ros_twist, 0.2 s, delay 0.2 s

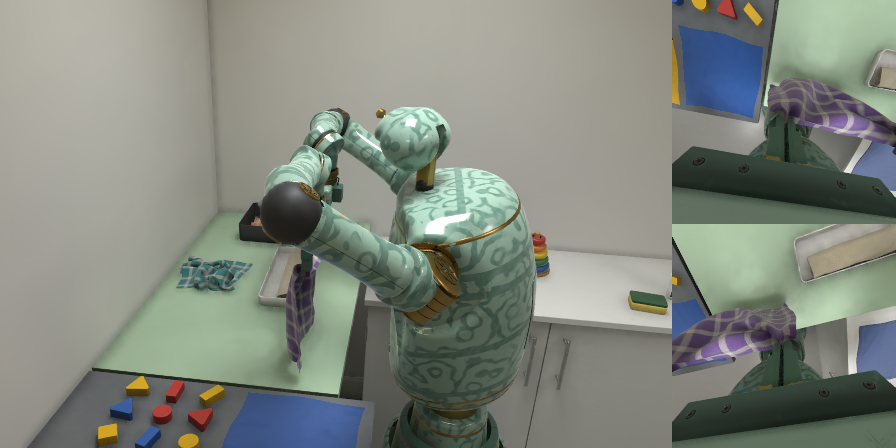R 340 -83 273, 0 -1 -100, 1 -100 1, 2. L 340 100 275, 0 0 -100, 1 -100 0, 2. Base. Camera 128 1188 857, 13 -91 -40, -99 -15 3

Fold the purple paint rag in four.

right_twist: {linear: {x: 0.105, y: -0.001, z: -0.111}, angular: {x: 0.00, y: 0.00, z: 0.00}}
right_gripper: {position: 0.000}
left_twist: {linear: {x: 0.104, y: 0.000, z: -0.110}, angular: {x: 0.00, y: 0.00, z: 0.00}}
left_gripper: {position: 0.000}
cmd_vel: {linear: {x: 0.000, y: 0.000}, angular: {z: 0.00}}
